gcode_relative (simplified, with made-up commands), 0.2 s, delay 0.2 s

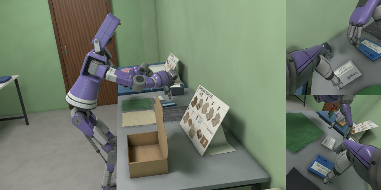R 577 -25 86, 0 0 -100, -12 99 0, 95, tips 15 -8 124, 21 102 126, 4 102 125, -12 102 122. L 520 143 102, 0 0 -100, -100 -8 0, 95, tips 15 8 124, 21 -102 125, 4 -102 125, -12 -102 122. Base. Camera 276 -1955 779, 5 94 -33, 99 -8 -9

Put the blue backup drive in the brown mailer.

T1 G91 G1 X0.2 Y-0.2 Z-12.0 A0.0 B0.0 C0.0 S94.9
T2 G91 G1 X-0.6 Y-1.1 Z-16.9 A0.0 B0.0 C0.9 S94.6
